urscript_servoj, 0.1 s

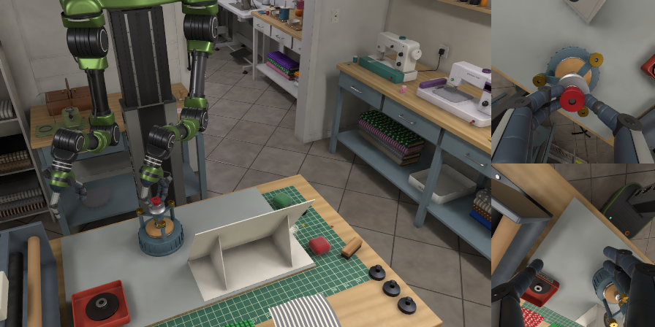R joints 25 0 122 -14 -85 -162, 441 -421 1071, -1 0 -100, -68 73 1, 90, tips 0 -54 146, 12 53 146, -12 53 147. L joints -38 20 92 13 -75 160, 513 -141 1052, 0 1 -100, 53 -85 -1, 27, tips 0 23 145, 12 -21 146, -12 -22 146. Torso joints 779. Base. Camera 1696 -336 1971, -76 35 -55, 42 91 0
servoj([0.4412, -0.0063, 2.1371, -0.2439, -1.4786, -2.8199]) # right
rq_move(74) # right
set_thumb([0.000, -0.054, 0.146]) # right
set_index([0.012, 0.053, 0.146]) # right
set_middle([-0.012, 0.053, 0.147]) # right
servoj([-0.6546, 0.3507, 1.6093, 0.2302, -1.3031, 2.8006]) # left
rq_move(200) # left
set_thumb([0.000, 0.023, 0.145]) # left
set_index([0.012, -0.021, 0.146]) # left
set_middle([-0.012, -0.022, 0.146]) # left
set_torso([0.779])
set_base([0.000, 0.000, 0.0000])

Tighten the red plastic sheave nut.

servoj([0.4406, -0.0069, 2.1382, -0.2443, -1.4790, -2.8197]) # right
rq_move(73) # right
set_index([0.012, 0.052, 0.146]) # right
servoj([-0.5987, 0.4052, 1.5278, 0.5446, -1.4917, 2.2750]) # left
rq_move(231) # left
set_thumb([0.000, 0.007, 0.139]) # left
set_index([0.012, -0.007, 0.142]) # left
set_middle([-0.012, -0.009, 0.143]) # left
set_base([0.000, 0.000, 0.0003])
